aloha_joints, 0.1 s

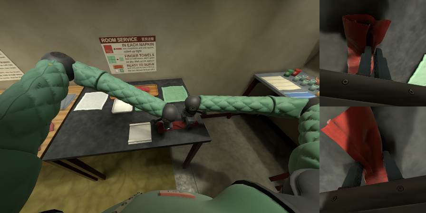R joints 67 61 -90 131 67 -82 -18, 537 -245 815, 0 0 -100, -100 1 0, 38. L joints 92 15 -115 125 56 -78 28, 544 -100 847, 37 -1 -93, 93 -1 37, 8. Torso joints 675. Base. Head -7 46. Camera 142 -14 1435, 69 -8 -72, -12 -99 0
[1.612, 0.255, -2.005, 2.187, 0.978, -1.362, 0.493, 0.07, 1.167, 1.067, -1.572, 2.290, 1.177, -1.435, -0.308, 0.35, 0.675, 0.000, 0.000, 0.000, -0.122, 0.800]

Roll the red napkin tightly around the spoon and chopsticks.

[1.613, 0.264, -1.989, 2.178, 1.041, -1.346, 0.456, 0.23, 1.167, 1.067, -1.572, 2.290, 1.177, -1.435, -0.308, 0.35, 0.675, 0.000, 0.000, 0.000, -0.123, 0.800]
